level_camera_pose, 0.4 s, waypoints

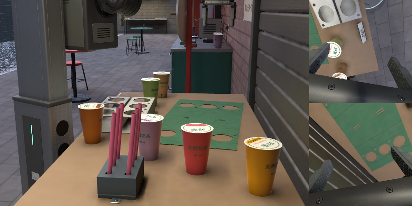R 263 54 1584, 0 100 0, -82 0 57, 110. L -201 59 1784, 0 100 0, -82 0 57, 110. Base. Camera 469, 0 24 97, 100 0 0
R566514646500600500418500557110 L450515696500600500418500557110 B500500500

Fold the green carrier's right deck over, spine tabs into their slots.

R565513645500600500418500557110 L449514695500600500418500557110 B506500476
